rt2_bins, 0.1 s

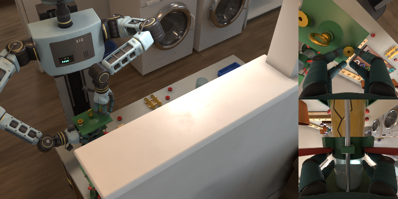R 415 -36 155, -15 97 -21, -99 -15 0, 68, tips 19 -42 131, 19 43 131, -19 38 131, -19 -38 131. L 418 34 244, 0 0 -100, -71 71 0, 21, tips 18 19 131, 19 -18 131, -19 -11 128, -19 10 128. Base. Camera 1429 -202 1343, -64 29 -71, 42 91 -2

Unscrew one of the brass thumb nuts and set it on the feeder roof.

0 128 128 128 128 128 128 133 128 128 128 128 128 128 128 128 128 128 128 128 125 129 128 128 129 172 244 128 127 128 128 129 128 128 128 128 128 128 128 128 128 128
